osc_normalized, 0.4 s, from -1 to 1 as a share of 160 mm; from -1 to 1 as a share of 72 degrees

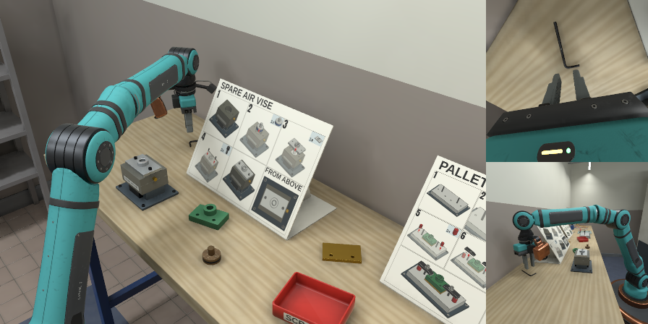R 828 380 942, 0 0 -100, -54 -84 0, 24. Camera -73 -764 1678, 61 60 -52, 69 -72 -3

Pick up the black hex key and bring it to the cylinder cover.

[0.123, -0.060, -0.196, -0.001, 0.000, -0.011, 0.56]
